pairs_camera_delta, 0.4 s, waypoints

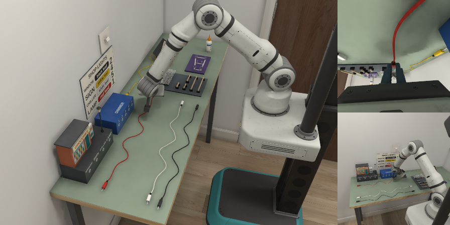R -70 -92 1566, 6 6 100, -100 -7 6, 10. Camera 971, 1 -77 -64

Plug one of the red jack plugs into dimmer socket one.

position x=-17 y=+42 z=-70 rotation rx=+0.2 ry=-19.4 rz=-15.9 grip=-10
